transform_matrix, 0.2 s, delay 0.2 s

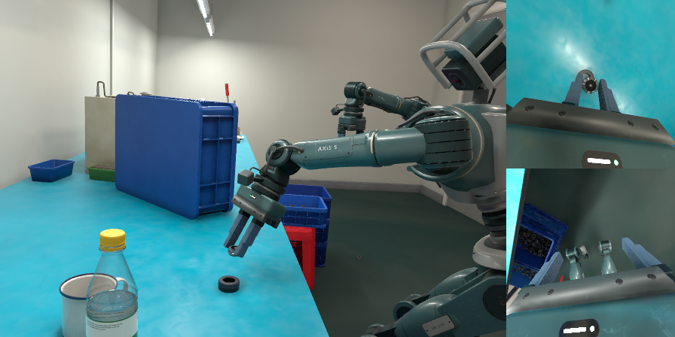R 441 -83 217, 0 0 -100, 0 -100 0, 110. L 280 656 89, 19 43 -88, 97 -21 10, 29. Camera -270 1255 405, 64 -74 -18, -75 -66 6
right matrix: 1.000 -0.001 0.000 0.441 -0.001 -1.000 0.000 -0.083 0.000 0.000 -1.000 0.217; gripper: 0.110
left matrix: 0.144 0.971 0.191 0.280 0.875 -0.215 0.434 0.656 0.463 0.104 -0.880 0.089; gripper: 0.029

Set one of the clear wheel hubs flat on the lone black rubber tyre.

left matrix: 0.142 0.971 0.192 0.275 0.876 -0.214 0.432 0.664 0.461 0.106 -0.881 0.090; gripper: 0.024
